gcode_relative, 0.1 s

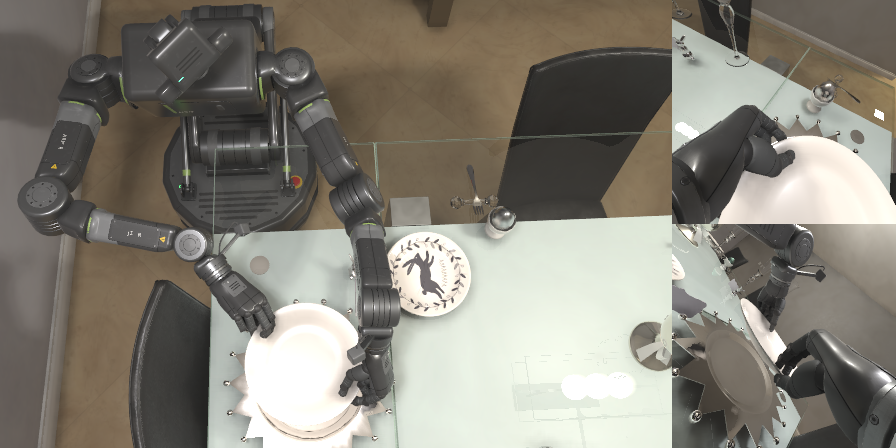R 679 147 872, 60 24 -76, 47 66 58, 1, tips 15 39 124, 23 56 125, 6 54 125, -10 43 56, -22 42 51. L 818 314 870, 28 -62 -73, -69 -66 29, 0, tips 17 -37 123, 17 -56 124, 6 -45 62, -10 -43 56, -22 -42 51. Camera 913 283 2131, -34 2 -94, 4 100 0

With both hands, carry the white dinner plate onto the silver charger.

T1 G91 G1 X5.6 Y0.3 Z-16.3 A0.0 B0.0 C0.0 S0.0
T2 G91 G1 X6.5 Y0.1 Z-16.1 A0.0 B0.0 C0.0 S0.1
